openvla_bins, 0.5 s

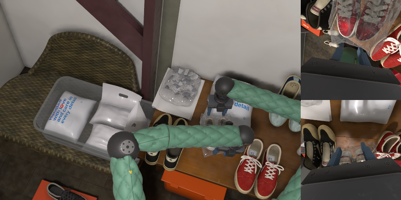R 313 64 1838, -4 58 81, 100 4 2, 60. L 313 238 1730, -30 45 84, 95 18 24, 43. Camera 2272, 4 -53 -85

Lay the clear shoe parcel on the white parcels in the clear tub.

87 109 129 127 141 147 138 68 107 129 127 140 147 97
